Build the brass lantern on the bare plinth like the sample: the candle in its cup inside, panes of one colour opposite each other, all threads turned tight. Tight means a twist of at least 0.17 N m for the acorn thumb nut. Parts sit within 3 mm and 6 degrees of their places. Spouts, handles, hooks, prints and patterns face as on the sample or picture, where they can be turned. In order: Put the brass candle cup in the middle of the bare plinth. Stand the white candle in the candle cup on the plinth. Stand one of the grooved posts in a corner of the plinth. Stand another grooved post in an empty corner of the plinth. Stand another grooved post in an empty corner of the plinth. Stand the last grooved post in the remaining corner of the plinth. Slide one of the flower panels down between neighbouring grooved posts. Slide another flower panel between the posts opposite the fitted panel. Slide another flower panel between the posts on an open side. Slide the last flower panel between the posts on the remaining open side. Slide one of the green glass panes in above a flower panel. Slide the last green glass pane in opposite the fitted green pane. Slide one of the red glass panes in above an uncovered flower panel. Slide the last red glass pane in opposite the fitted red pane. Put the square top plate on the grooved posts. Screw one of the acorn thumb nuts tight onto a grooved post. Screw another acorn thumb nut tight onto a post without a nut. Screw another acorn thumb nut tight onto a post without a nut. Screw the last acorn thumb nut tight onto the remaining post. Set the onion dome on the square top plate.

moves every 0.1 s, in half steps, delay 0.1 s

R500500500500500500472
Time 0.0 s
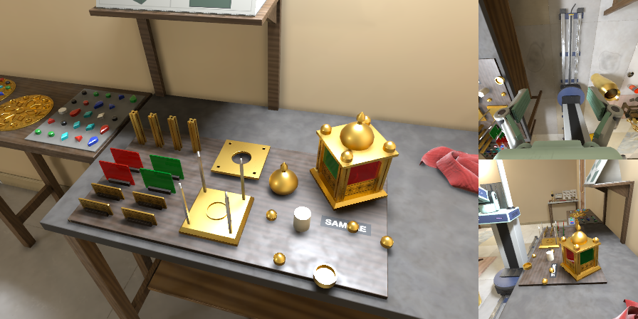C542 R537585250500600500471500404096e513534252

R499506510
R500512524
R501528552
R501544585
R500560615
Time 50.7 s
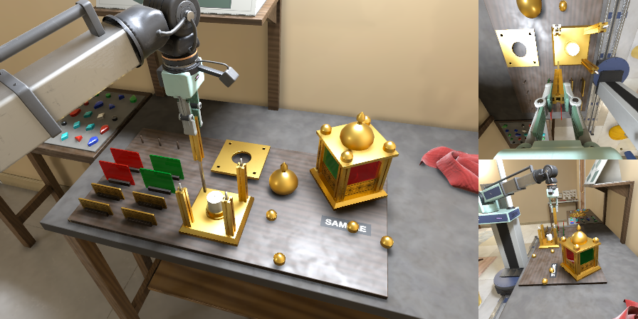C542 R470605395500600500472500404018e453553376

R500614500
R500614500
R500590500
R500564500
R500534500
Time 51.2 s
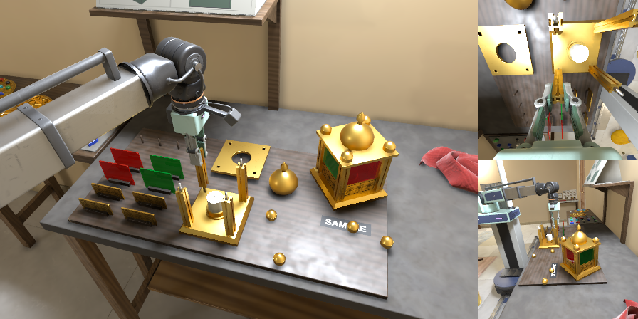C542 R470627395500600500472500404018e453572376

hold
hold
hold
R500502500500500500514
hold
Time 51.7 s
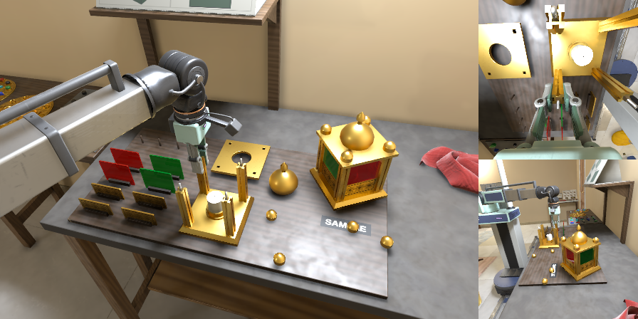C542 R470630395500600500472500404018e453573376

hold
hold
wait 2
R500486500
R500466500
R500432500
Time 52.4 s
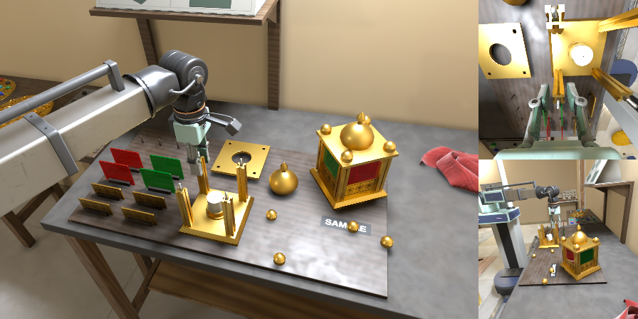C542 R470629395500600500472500404032e453573376

R498404500
R492394499
R482406498500500500492
R460460494
R437518491
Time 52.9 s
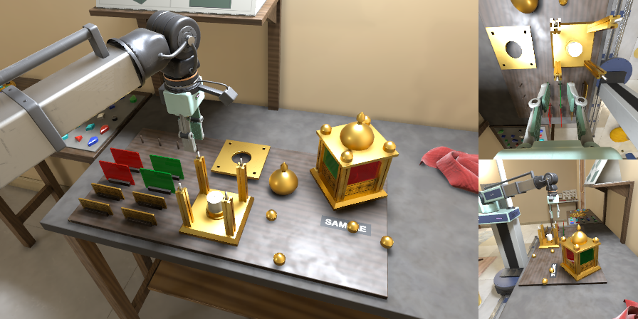C542 R467610394500600500472500404031e451556375

R415568489
R405594488
R403604488
R403608486
R407604486
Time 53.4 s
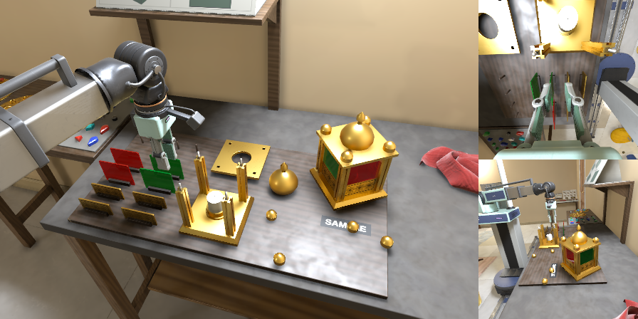C542 R450626392500600500472500404024e437568373

R415596487
R433574491
R452550493
R474526497
hold
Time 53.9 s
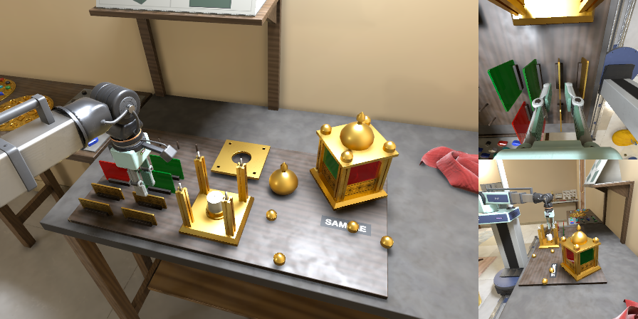C542 R435642390501600500472500404024e422583369

hold
hold
R500514500
R500526500
R500538500
R500538500
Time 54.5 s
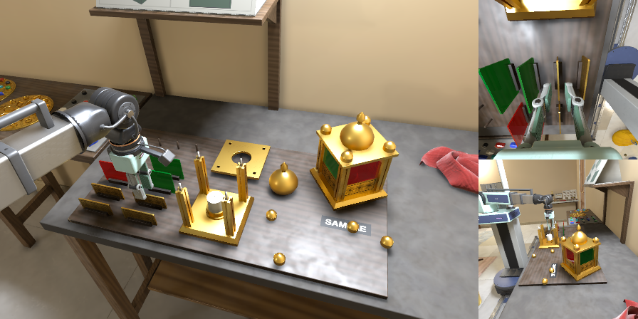C542 R434645390500600500472500404024e421586369

R500528500
hold
hold
R500500500500502500476
hold
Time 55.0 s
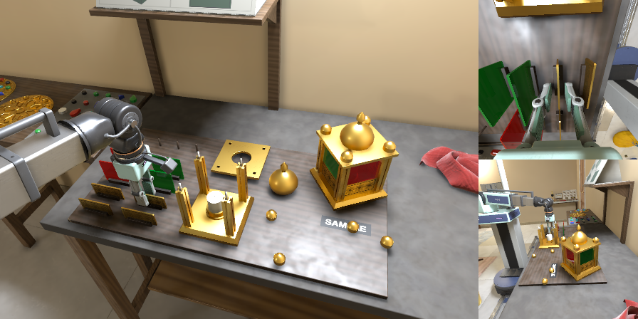C542 R434650390500600500472500404024e421590369

hold
hold
hold
hold
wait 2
R500482500
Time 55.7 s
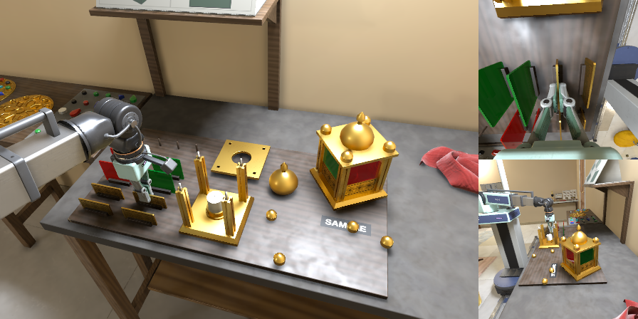C542 R434650390500600500471500404002e421590369

R500460498500498500500
R504426498500494500500
R510398497500486500500
R517392496500470500500
R527396491500454500500
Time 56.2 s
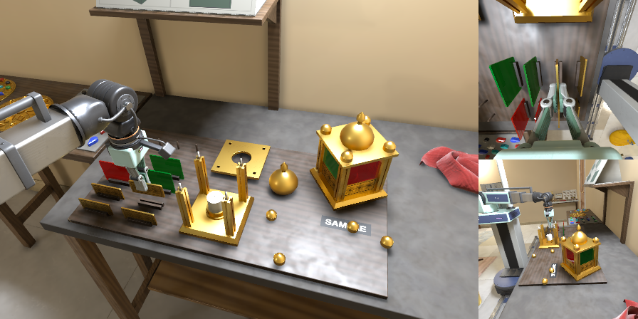C542 R435638390500600500476500403002e421582369

R548398485500432500500
R571398479500416500500
R593406473500404500500
R612420467498400500500
R626440465498398500500
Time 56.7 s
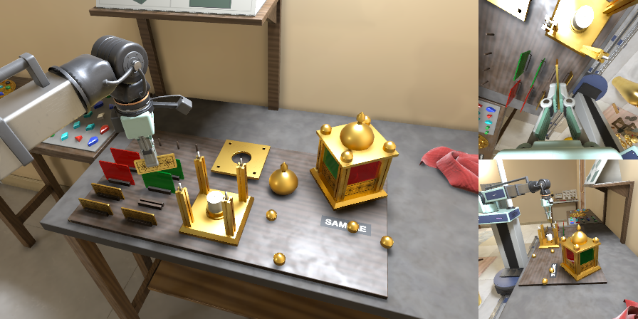C542 R450615385500600500537501407002e435560365

R635454462498398500500
R637464462500400500500
R635470462500404498500
R624478465500416498500
R610490467500432498500
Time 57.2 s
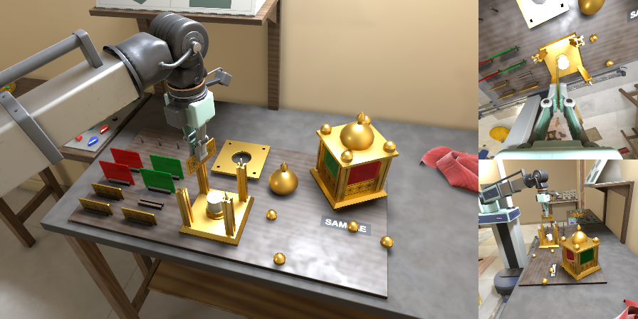C542 R479607377500600500588501453002e461553360

R579510476500456500500
R550526485500476500500
R523526494
hold
hold
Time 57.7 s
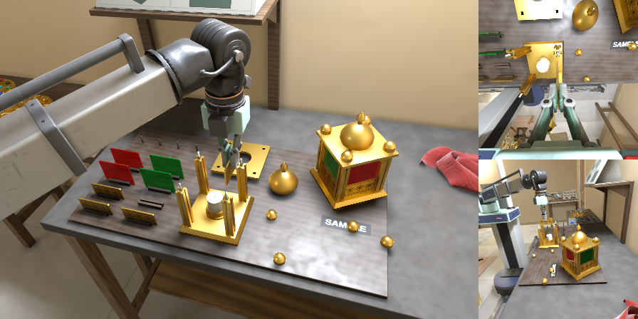C542 R490610374499600500596501472002e471556358

hold
hold
R498514500
R498528500
R498540500
R500542500
